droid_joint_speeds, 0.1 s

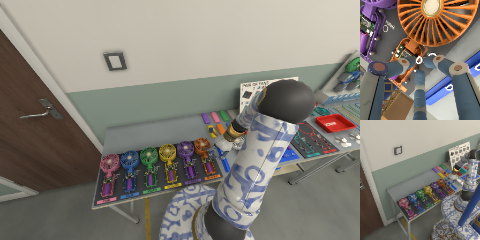R joints 44 27 11 124 18 44 38, 378 -123 48, -2 37 -93, 4 -93 -37, 16, tips 0 -17 146, 14 8 147, -14 8 147. Torso joints 503. Base. Camera 41 134 730, 67 -14 -73, -20 -98 0

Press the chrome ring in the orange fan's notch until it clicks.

[-0.44, -0.24, -0.22, 0.24, -0.32, -0.46, 0.58, 0.88, 0.000, 0.000, 0.000, 0.000, 0.000, 0.000, 0.000, 0.000, 0.000, 0.000, 0.000, 0.000, 0.00]
